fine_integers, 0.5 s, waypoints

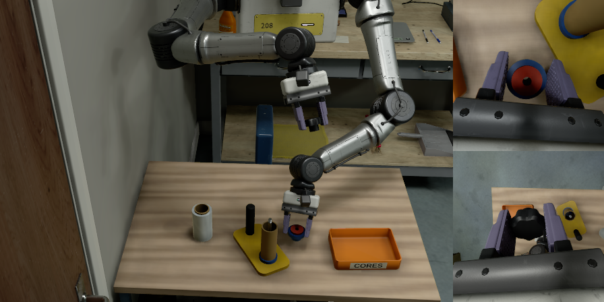R 654 -23 1334, 53 20 -82, 10 -98 -17, 38. L 554 -16 916, 54 -18 -82, -31 -95 0, 48. Base. Camera 1683 -249 2004, -81 3 -58, 4 100 -1
65394,-2259,133442,-28298,-786,-8322,3751,55443,-1553,91633,28762,-4522,9038,4808,0,0,0

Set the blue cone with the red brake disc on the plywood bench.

65391,-2265,133462,-28298,-785,-8321,3146,55462,-1554,89490,28764,-4529,9041,4634,-49,0,-3
